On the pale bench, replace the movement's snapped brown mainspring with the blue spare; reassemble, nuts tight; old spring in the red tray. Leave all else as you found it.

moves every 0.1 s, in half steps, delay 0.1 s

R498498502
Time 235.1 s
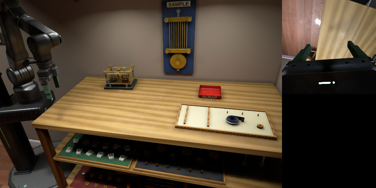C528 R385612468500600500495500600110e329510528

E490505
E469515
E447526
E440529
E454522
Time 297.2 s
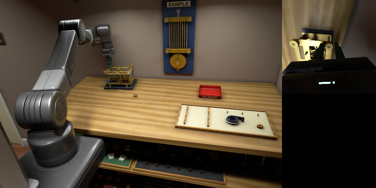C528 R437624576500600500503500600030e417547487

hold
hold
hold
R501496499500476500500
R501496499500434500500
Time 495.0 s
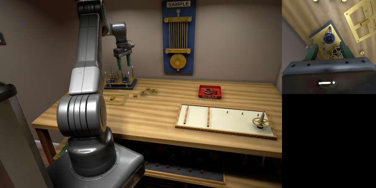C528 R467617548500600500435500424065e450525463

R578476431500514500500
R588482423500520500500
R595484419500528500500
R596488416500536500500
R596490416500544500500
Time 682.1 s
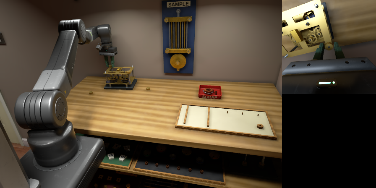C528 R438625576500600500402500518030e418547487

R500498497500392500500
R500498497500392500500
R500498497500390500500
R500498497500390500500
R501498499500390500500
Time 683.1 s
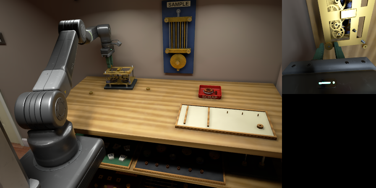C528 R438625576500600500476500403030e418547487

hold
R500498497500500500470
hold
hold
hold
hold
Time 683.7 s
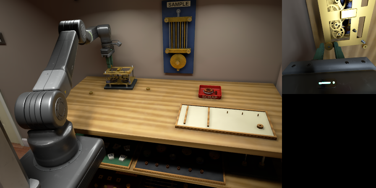C528 R437625576500600500476500403022e418547487

hold
R501498496500508500500
R501498496500546500500
R501498496500588500500
R500498497500608500500
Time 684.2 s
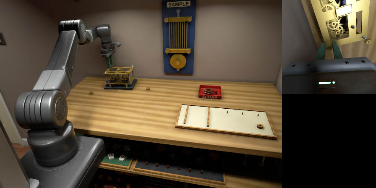C528 R437625576500600500446500416022e418547487

R500498497500612500500
R501498496500612500500
R501498496501612499500
R501498496501612499500
R500498497500612500500
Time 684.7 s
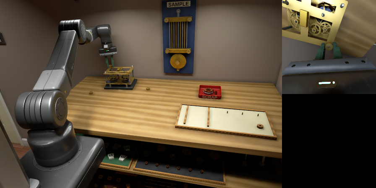C528 R438625576500600500400500504022e418547487

R500498497500612500500
R500498497500612500500
R500498497500612500500
R500498497500612500500
R500498497500610500500
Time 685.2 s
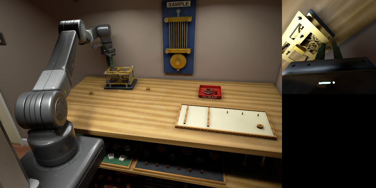C528 R438625576500600500453500588022e418547487

R500498497500612500500
R500498497500612500500
R500498497500610500500
R500498497501596499500
R501498496501576499500
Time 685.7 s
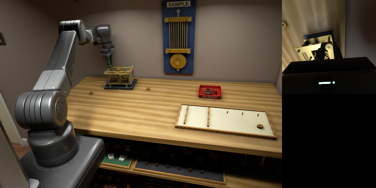C528 R437625576500600500546500589023e418547487

R501498496500554500500
R501498496500536500500
R500498497500518500500
hold
hold
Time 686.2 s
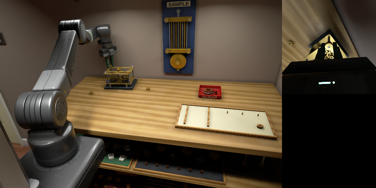C528 R438625576500600500569500572022e418547487

R500498497501500501512
hold
hold
R500498497500500500500
hold
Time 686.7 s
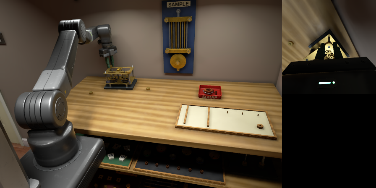C528 R438625576500600500570500572034e418547487

hold
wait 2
R500488497
R500478497
R494466489500498500500
R486462477500492500500
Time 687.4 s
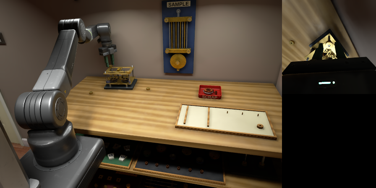C528 R437621575500600500569500572034e417544486

R471466459500472500500
R458474440500448500500
R451484433500426500500
R453494435500410500500
R454504436500402500500
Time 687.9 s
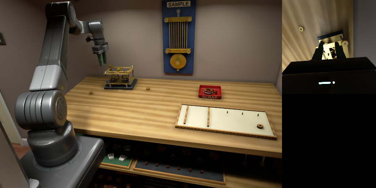C528 R426616561500600500523500597034e412524475

R455508437500400500500
R457516439500402500500
R458524440499402501500
R461532443497400500500
R464540449500402500500
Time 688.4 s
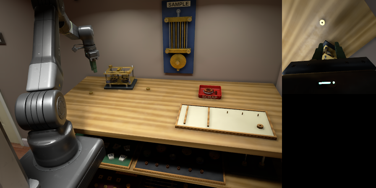C528 R415621545500600500436500577034e406514466

R468556453500406500500
R472566457500412500500
R479570470500438500500
R487566482500466500500
R496550490500486500500
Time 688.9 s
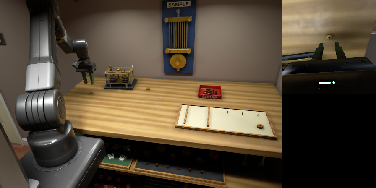C528 R408639536500600500402500522034e401517468

R500532494
R500516497
R500508497
hold
hold
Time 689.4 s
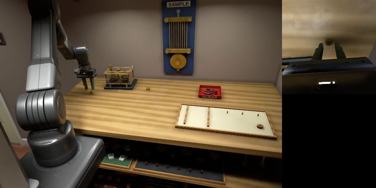C528 R408644536500600500402500520034e401519470

hold
R501508499
R503520500
R503528500
R501528499
R501520496
